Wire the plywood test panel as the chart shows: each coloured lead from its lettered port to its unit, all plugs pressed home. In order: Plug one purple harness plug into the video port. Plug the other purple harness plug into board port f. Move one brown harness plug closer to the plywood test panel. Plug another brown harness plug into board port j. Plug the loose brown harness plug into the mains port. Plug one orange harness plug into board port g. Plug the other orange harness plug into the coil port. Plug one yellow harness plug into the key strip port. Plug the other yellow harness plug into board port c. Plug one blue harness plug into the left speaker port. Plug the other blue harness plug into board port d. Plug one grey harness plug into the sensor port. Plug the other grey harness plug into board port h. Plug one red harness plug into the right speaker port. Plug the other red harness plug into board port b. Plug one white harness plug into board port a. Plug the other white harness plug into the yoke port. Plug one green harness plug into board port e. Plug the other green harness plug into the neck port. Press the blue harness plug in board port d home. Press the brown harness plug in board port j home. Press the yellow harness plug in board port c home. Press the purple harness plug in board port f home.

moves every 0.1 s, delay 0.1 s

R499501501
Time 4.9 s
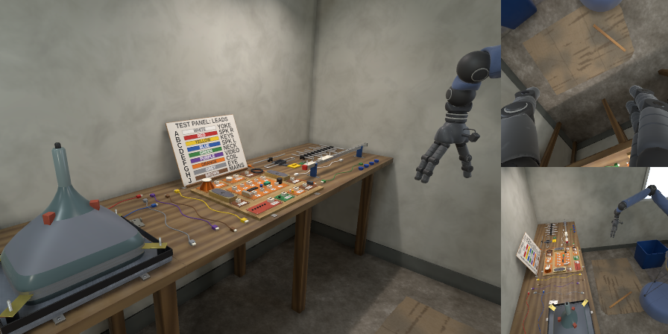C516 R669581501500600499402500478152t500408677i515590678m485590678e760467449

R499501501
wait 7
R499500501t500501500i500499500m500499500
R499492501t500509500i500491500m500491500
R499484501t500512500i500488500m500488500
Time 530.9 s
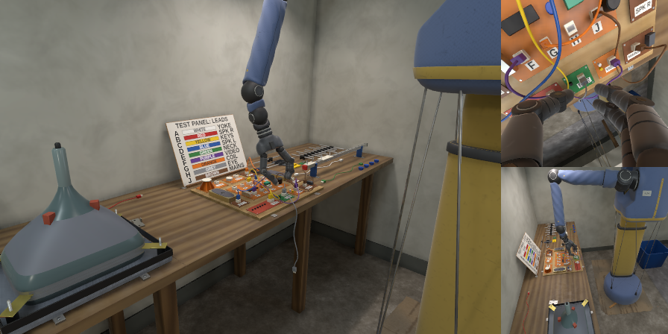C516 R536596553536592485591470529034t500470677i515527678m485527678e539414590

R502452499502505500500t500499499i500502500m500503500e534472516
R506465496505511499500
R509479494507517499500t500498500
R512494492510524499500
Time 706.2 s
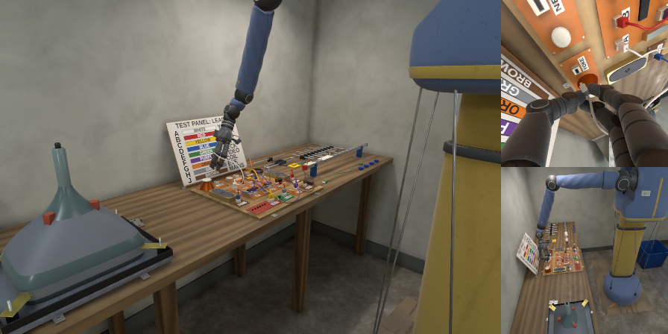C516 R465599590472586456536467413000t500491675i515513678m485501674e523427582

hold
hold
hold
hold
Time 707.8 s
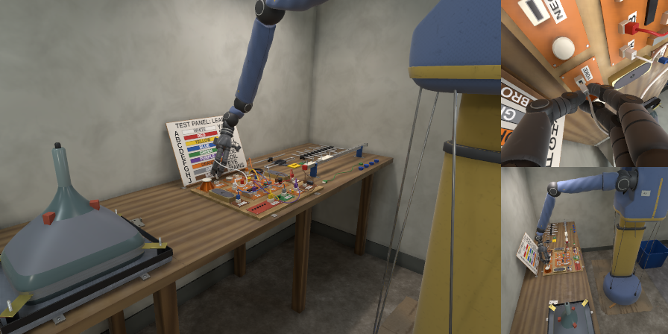C516 R466609591477584451533460415000t500491675i515513678m485501674e526440583

hold
hold
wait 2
R501501499
R500502499
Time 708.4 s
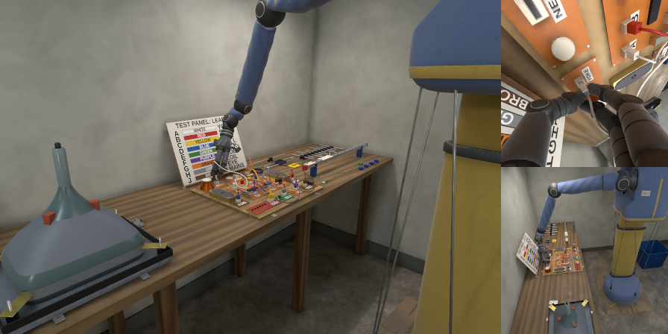C516 R466610591477584451533460415000t500491675i515513678m485501674e526441583

R500502498
R499502498
R499502498
R500502498
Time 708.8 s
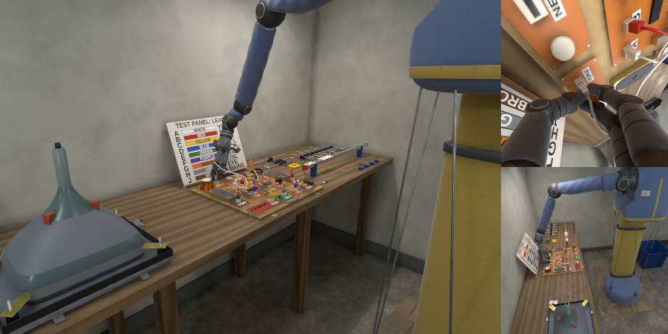C516 R465611590477584451533460415000t500491675i515513678m485501674e526442583

R501502499
R501503499
R501500500
hold
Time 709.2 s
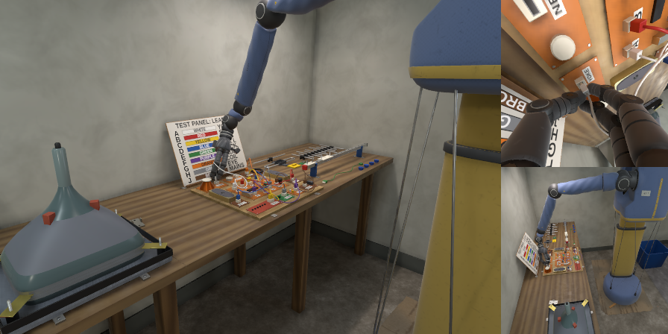C516 R465611590477584451533459415000t500492674i515514678m485501674e526443583

R501500499
hold
hold
hold
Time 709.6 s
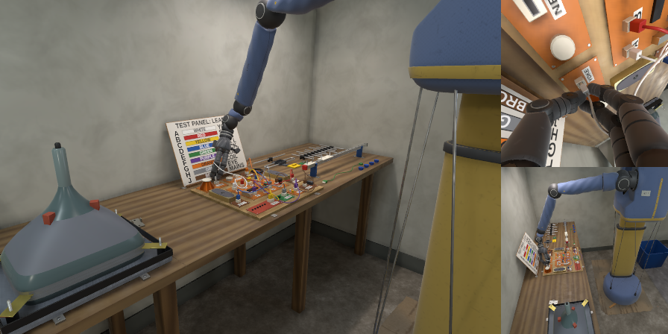C516 R465611590477584451533460415000t500492674i515514678m485501674e526443583

hold
R501502499
R501504499
R501505499
R501506500
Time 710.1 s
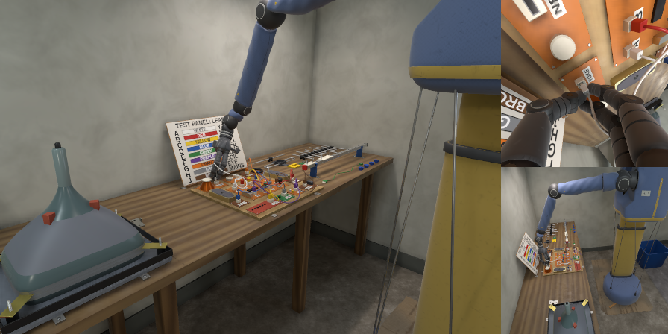C516 R465612590477584451533460415000t500492674i515514679m485501674e526443583

R501507500
R502508499
R501509499
R501509499
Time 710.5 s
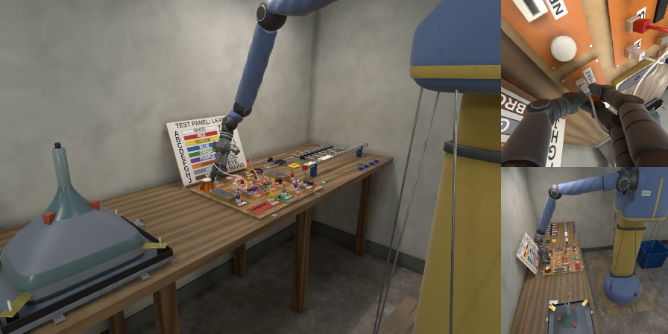C516 R465613590477584451533459415000t500493674i515515679m485501674e527446583

R501506499
hold
hold
R502504499
R502502499
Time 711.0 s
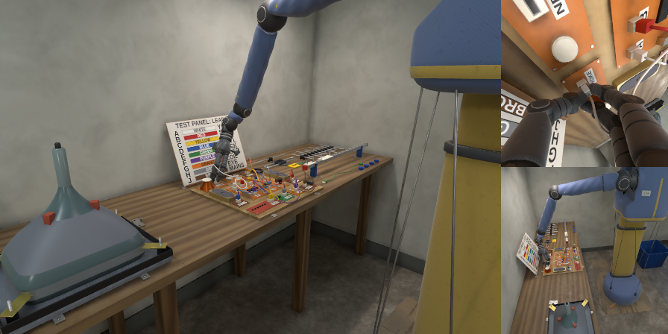C516 R465613590477584451533459415000t500494673i515515679m485502674e527446583

R502501499
R502500499t500519490m500489495
Rt500511494i500482492m500496498
R502500499t500496500i500496497m500510502
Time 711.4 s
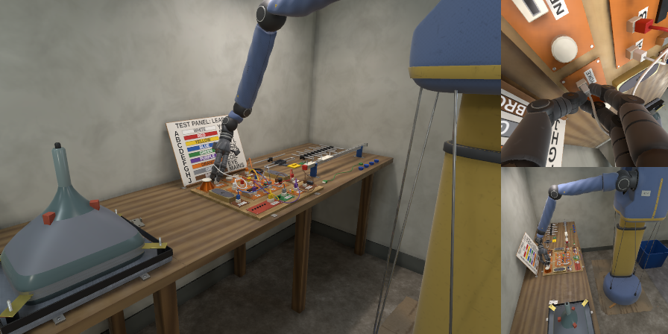C516 R465613590477584451533459415000t500493674i515515679m485502674e527445583

Rt500485503i500506499m500519504
Rt500483503i500508499m500519504
Rt500484503i500508500
Rt500494501i500504501
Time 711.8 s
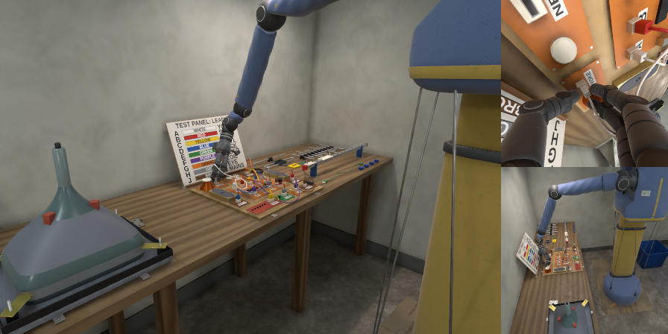C516 R466613590477584451533459415021t500477677i515522678m485520678e527445583

Rt500499500
Rt500502500i500499500
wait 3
R501497501
R502495502t500498500i500502500m500502500
